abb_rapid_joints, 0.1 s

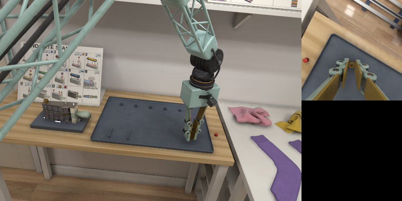R joints 43 42 94 0 43 -65, 637 -566 52, 0 -1 -100, -39 92 -1, 18. Torso joints 23. Base. Camera -104 -395 644, 86 1 -52, 6 -100 8
MoveAbsJ [42.9,42.3,94.3,-0.4,42.8,-65.2], vmax, fine, tool0;
g_MoveTo 18.4;
Set_torso [22.8];
Set_base [0.0,0.0,0.0];

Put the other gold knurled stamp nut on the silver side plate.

MoveAbsJ [40.1,39.8,98.2,0.3,41.7,-74.0], vmax, fine, tool0;
g_MoveTo 9.8;
